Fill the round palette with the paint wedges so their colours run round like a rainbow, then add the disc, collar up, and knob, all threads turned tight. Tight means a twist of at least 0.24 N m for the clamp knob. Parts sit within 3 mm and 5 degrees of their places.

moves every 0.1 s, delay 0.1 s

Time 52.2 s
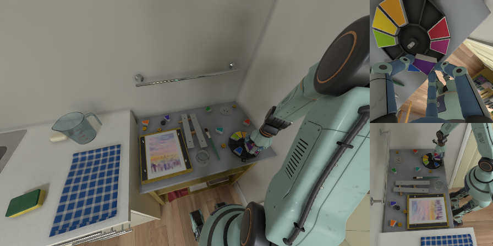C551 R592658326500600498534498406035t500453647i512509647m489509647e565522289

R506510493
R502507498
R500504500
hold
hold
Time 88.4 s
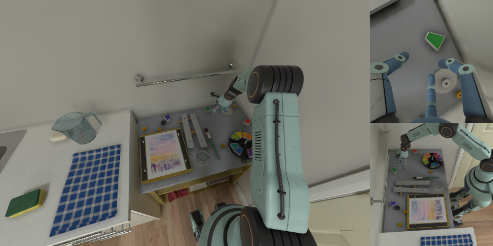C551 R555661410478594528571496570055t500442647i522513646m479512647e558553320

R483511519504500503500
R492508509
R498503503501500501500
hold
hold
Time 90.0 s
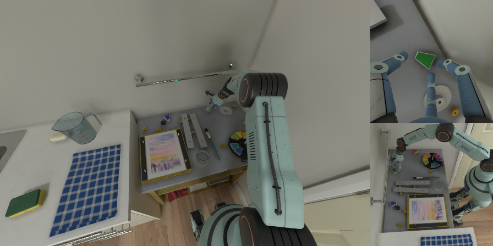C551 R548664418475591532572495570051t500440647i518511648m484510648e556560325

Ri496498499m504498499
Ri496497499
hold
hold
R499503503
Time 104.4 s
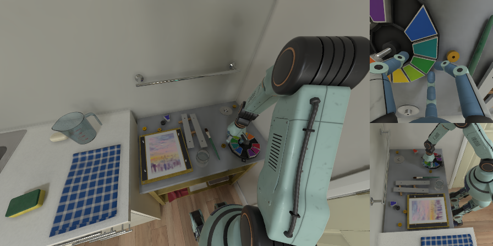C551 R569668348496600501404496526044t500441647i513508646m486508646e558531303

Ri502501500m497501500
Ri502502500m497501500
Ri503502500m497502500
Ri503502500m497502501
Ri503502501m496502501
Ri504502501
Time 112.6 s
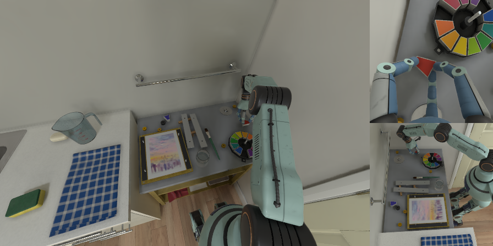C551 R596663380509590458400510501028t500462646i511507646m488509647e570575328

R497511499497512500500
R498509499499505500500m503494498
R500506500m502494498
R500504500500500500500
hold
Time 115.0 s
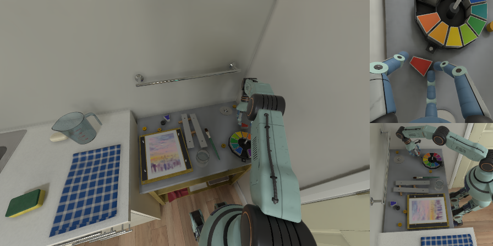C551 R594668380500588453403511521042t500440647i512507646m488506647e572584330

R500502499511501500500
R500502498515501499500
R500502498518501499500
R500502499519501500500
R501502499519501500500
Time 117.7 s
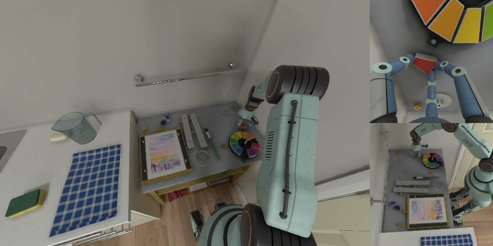C551 R594670380500600500404500527034t500453647i512508648m489508647e571552318

R501477498500517499500
R502476495500532499500
R505480489501543500500
R509487482501547500500
R510493478500548500500
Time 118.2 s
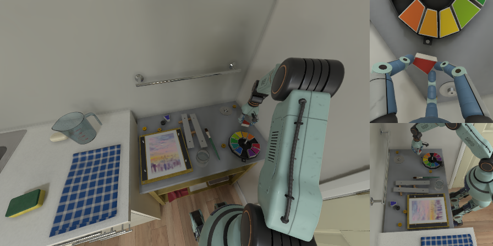C551 R595659378501600501423500564035t500453647i512508648m489508647e570544313

R510497478500548500500
R511498478501548500500
R511499477501548500500
R511499476501549500500
R510500477501548500500
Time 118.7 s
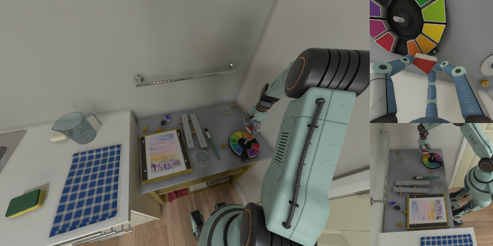C551 R601657366502600501503499600035t500453647i512508648m489508647e571537306

R511500477501549500500
R511501476501549500500
R511502477501548500500
R510504479501545500500
R508507484501533500500
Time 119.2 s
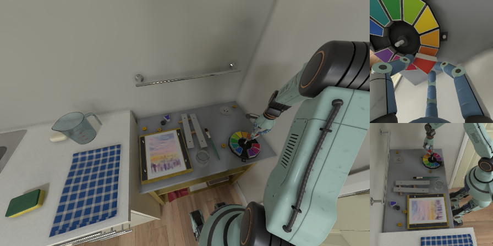C551 R607658353503600501581497559035t500453647i512508648m489508647e573533300

R505509489500522500500
R502509495500511500500
R501507499
R500504500
hold
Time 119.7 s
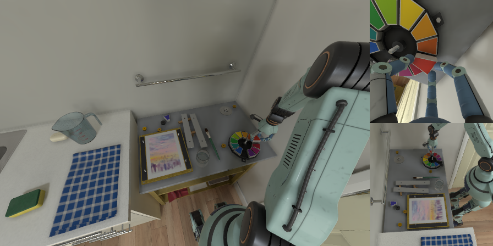C551 R609662348503600501596497527035t500453647i512508648m489508647e575533300

hold
R500500500
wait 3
R500504499
R501507499501501500500
R501508499
R500507499
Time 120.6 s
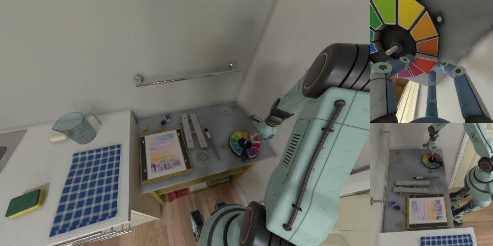C551 R609664348503600502596496526035t500453647i512508648m489508647e576534301

R500506500
R500505500
R500505500
R500504500
R500503500
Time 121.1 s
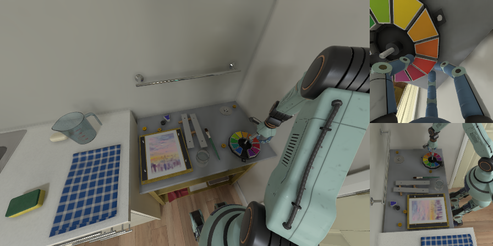C551 R609667348503600502597496526035t500453647i512508648m489508647e577536302

R500502500
hold
hold
Rt500492500i502501500m498501500
hold
Rt500492500
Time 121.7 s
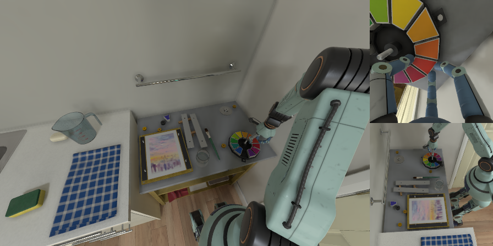C551 R609668348503600502596496526035t500452647i512508648m488508647e577536303

Rt500492500i502501500m498501500
Rt500495500i502501500m498501500
Rt500498500i502501500m498501500
Ri502501500m498501500
Ri503501500m497501500
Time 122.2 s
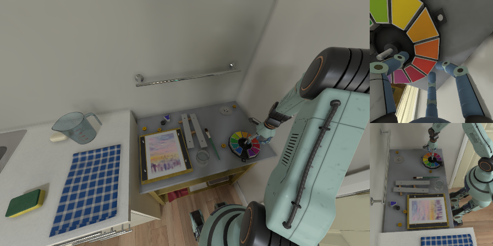C551 R609668348503600502596496526048t500441647i515510648m485510647e577536303

hold
Ri503500500m497500500
Rt500501500i503500500m497500500
Ri503501500m497501500
R500499500
R499491500i502501500m498501500
R498480501500502501500i502501500m498501500
R493466502501506502500
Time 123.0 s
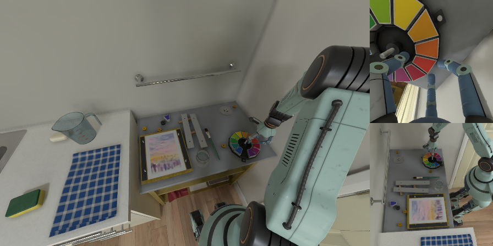C551 R609665348503600502597496526054t500442647i520512648m480512647e576535302

R486458504501511503500i501501499
R470460508500514504500
R456471512499515505500i500500499
R447484516499515505500
R444494517500515505500
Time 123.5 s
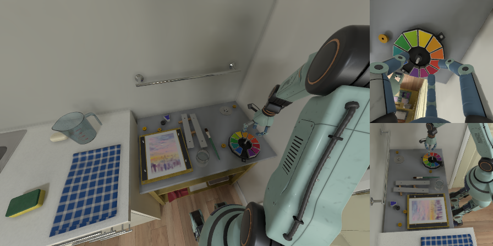C551 R594647352498600502600502503055t500442647i521512646m479512647e567526294

R441498517500515505500
R442499516499515505500
R443500517499515505500
R442501517499515505500
R441501517499515506500
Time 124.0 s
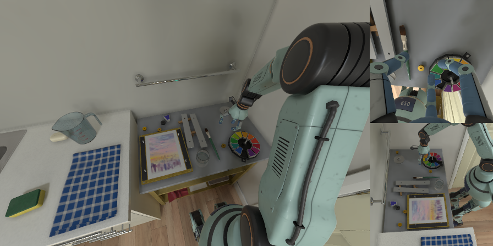C551 R562646361491600502596510475055t500442647i521512646m479512647e556525296

R442500517499515506500
R442500517499515505500
R443500516498515505500
R442500517498515506500
R443500517498515505500
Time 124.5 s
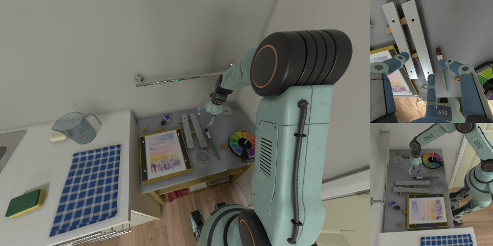C551 R530646370483598503584516448055t500442647i521512646m479512647e545529300

R443500517498515505500
R441501517497515506500
R443500516497515506500
R442501517497515505500
R443504517497514505500
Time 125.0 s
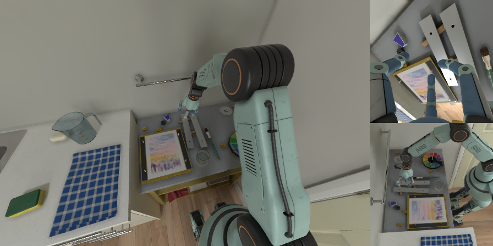C551 R498646379475597503565519426055t500442647i521512646m479512647e534536306

R444510516497515505500
R453524514497515505500
R466536510497513505500
R481538506497510505500
R492531503498507503500
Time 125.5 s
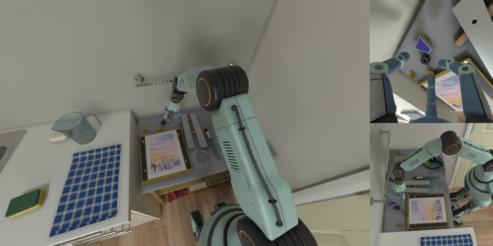C551 R473658385469595504542517411055t500442647i521512646m479512647e522551314

R498518502
R500506501
hold
hold
Rt500498500i498499501m502499501
hold
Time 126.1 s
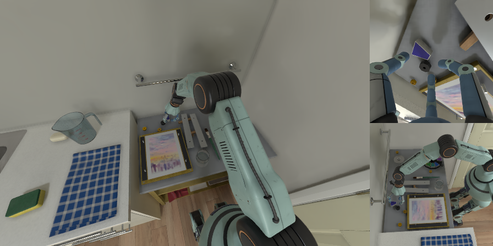C551 R472664386467594504538517409055t500442647i521512646m479512647e520556317

Rt500498500
Ri498499500m502499500
Ri498499500m503498500
Rm503498500
Ri498499501m503498500
Ri498499500m504498499
Ri497498500m504498499
Ri497498500m504498499
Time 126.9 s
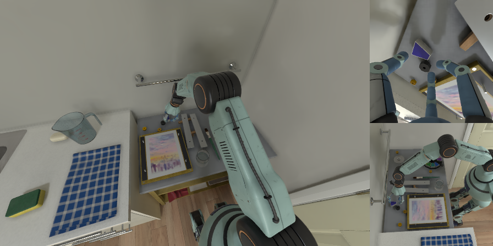C551 R472664386467594504538517409049t500440647i517510648m485509648e521556317

Ri497498499m503498499
Ri496498499
R500501500i497498499
R499503502
R499506505
R499509507500499500500
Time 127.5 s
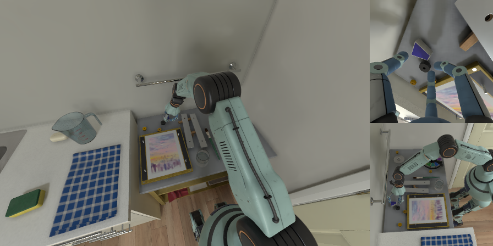C551 R472665387467594504538517409043t500440647i512507647m488507647e520557318

R498509507
R499509505
R499508503
R500508501
R500506500
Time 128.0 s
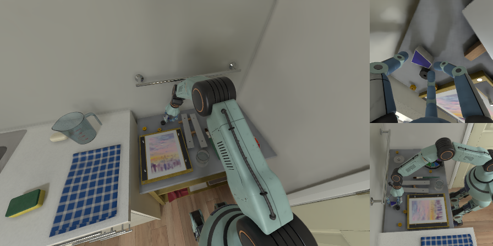C551 R472670389467594504539517409042t500440647i512507647m488507647e520562320

R500504500
hold
hold
hold
Rt500509500
hold
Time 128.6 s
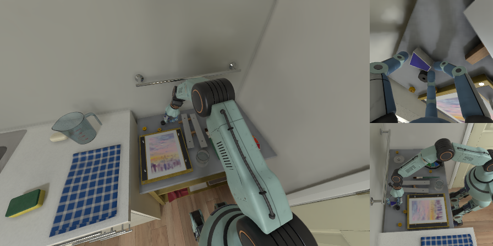C551 R471671389467594504539517409042t500440647i512507647m488507647e519563320

Rt500509500
Rt500509500
Rt500509499
Rt500509499
Rt500509499i500498500
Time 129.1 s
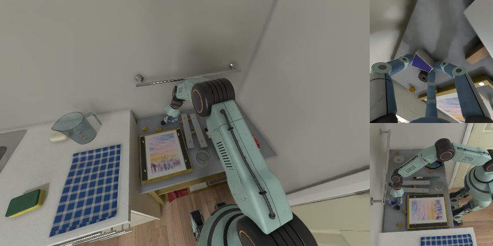C551 R471671389467594504539517409035t500451647i512508647m488508647e519563320

Rt500510499m501498500
Ri500495499m501497499
Ri499494499m501495499
Ri498494498m502494498
hold
R500499500
R500492500500501500500
R503482499500503500500
R515475494500507498500m500502500
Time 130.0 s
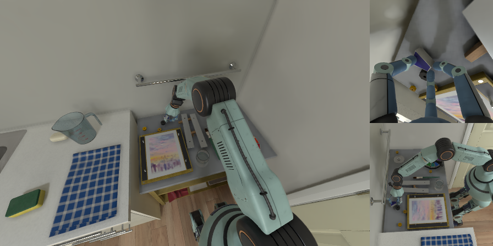C551 R472669389467594504538517409027t500460646i511504646m489504646e520562320

R530473488500511497500
R544480483501511497500
R553492479502511496500
R556498478502511496500
R557500477502512496500
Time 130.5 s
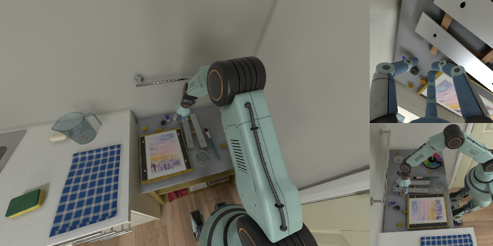C551 R492660381474596513520518404026t500462646i510503645m488507646e528544312

R558500477501514496500
R558500477501515497500
R557501478501517498500
R557501478501521499500
R558501478501526501500
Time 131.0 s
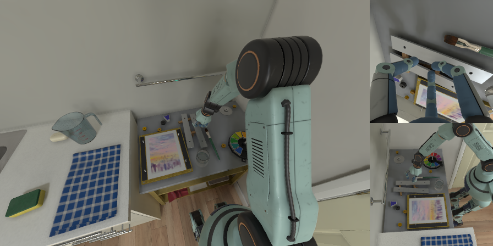C551 R524659370483596522493521402026t500462646i510503645m488507646e540532303

R558501478500532503500
R556504478500540506500
R549509481500543508500
R534516487500531506500
R518521493500515502500
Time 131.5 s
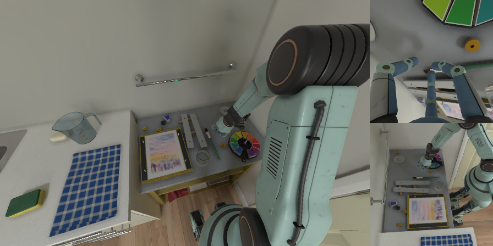C551 R553662359491594531432517428026t500462646i510503645m488507646e551526297

R507517497500506500500
R501510499
hold
R499501500
R500501500
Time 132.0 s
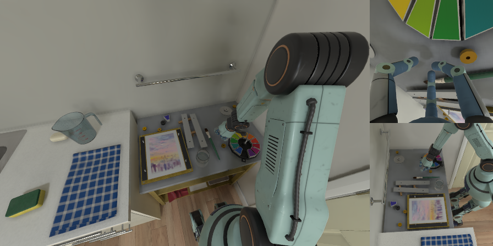C551 R556668358493594532426517434026t500462646i510503645m488507646e553530301

hold
hold
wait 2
R497491501500498500500
R492482503499494499500
R476482509499480496500
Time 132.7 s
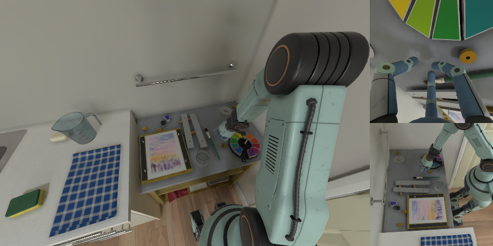C551 R555667358492594532427517434026t500462646i510503645m488507646e553529300

R459488515499465492500
R446494520499458492500
R441497521499460494500
R439499522499466498500
R439500522498474500500
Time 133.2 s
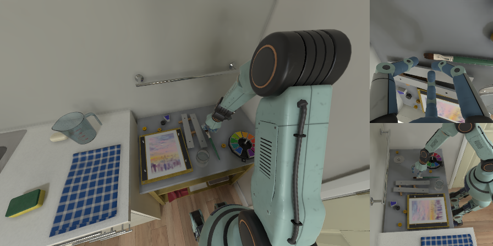C551 R533661366486596524478521405026t500462646i510503645m488507646e544529300

R438500522498479502500
R437500522497482503500
R440500522497485504500
R440500522497487505500
R441501521498487505500
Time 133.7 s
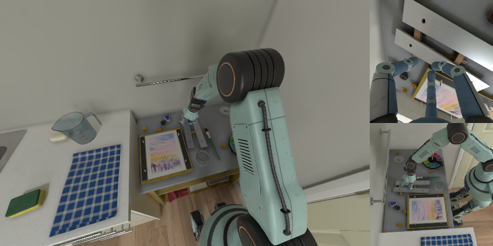C551 R499661377477597512516516402026t500462646i510503645m488507646e531540309

R443502520498487505500
R456507516499488505500
R472511511500491504500
R487508505501495502500
R496503501
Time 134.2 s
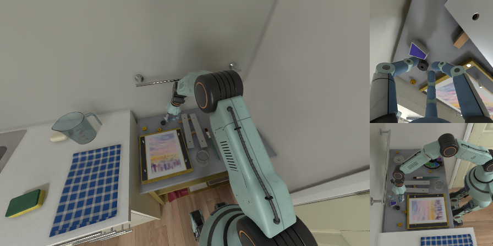C551 R473664386469595502536514408026t500462646i510503645m488507646e521556317

hold
hold
hold
hold
Rt500492501i501504501
hold
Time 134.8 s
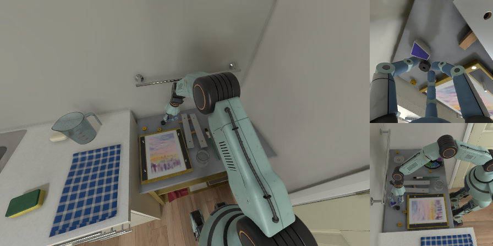C551 R472664386468595503537515408026t500462646i510503645m488507646e520557317

Rt500492500
Rt500492500
Rt500492500
Rt500492500
Rt500493500
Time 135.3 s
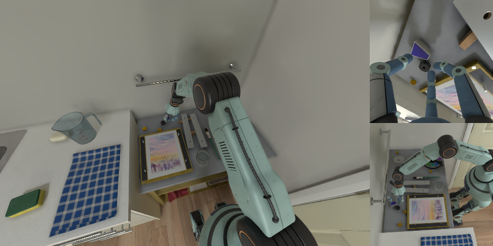C551 R472664386468595503537515408036t500448646i511507646m488507646e520557317

Rt500495500
Rt500496500
Rt500497500
Rt500497500
hold
R500500501
R499503503
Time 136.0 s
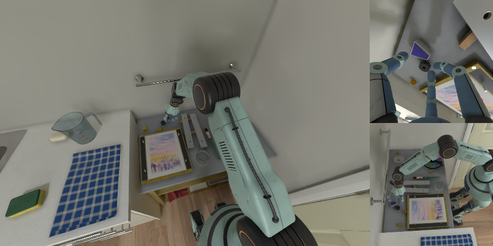C551 R472664386468595503537515408042t500440646i511507646m488507646e520557317

R498506505
R498508506500499500500
R498509506
R499509505
R500509503
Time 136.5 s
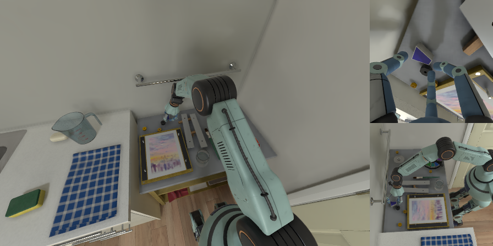C551 R471667389468595502538515409042t500440646i511507646m488507646e519561319

R500508501
R500506500
R500504500
R500502500
hold
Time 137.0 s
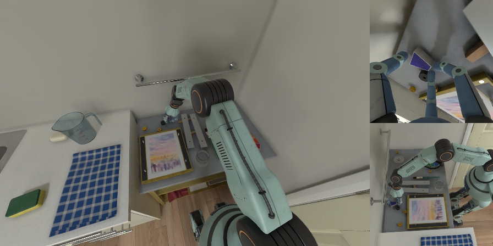C551 R471671389468595502538515409042t500440646i511507646m488507646e519564321

hold
Rt500509500
hold
Rt500509500
Rt500508500
Rt500507500
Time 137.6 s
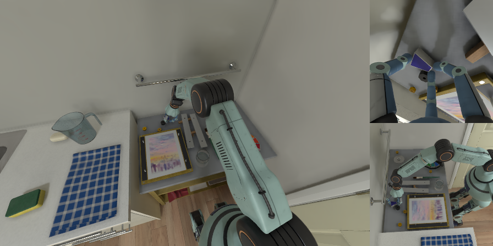C551 R471671389468595502538515409036t500448646i511507646m488507646e519564321

Rt500508499i501500500
Rt500509499i502499501
Rt500509499i502497501m500498501
Rm500496500
Ri501495500m500495500
Ri500495499
hold
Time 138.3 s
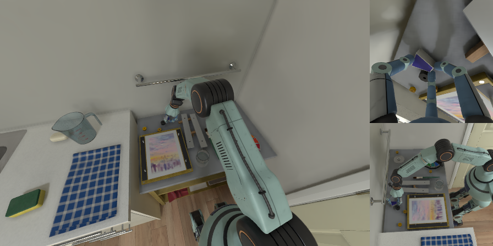C551 R471671389468595502538515409034t500453646i512508647m488507647e519564321

R500500500
R500493500
R502485499500502500500
R511476494500505499500i500501499m500501499
R522472489501507497500
R537479483502508496500i500503500
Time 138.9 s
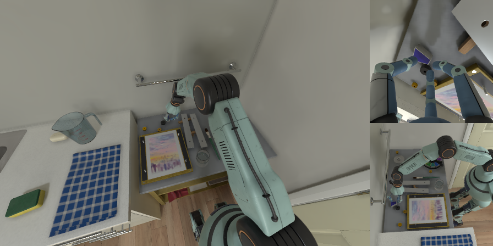C551 R473665388469595504535515407028t500460646i512504646m488504647e521558318

R549490477502509496500
R555497475502510497500
R555499475502511497500
R555500475502513496500
R556500474502515497500
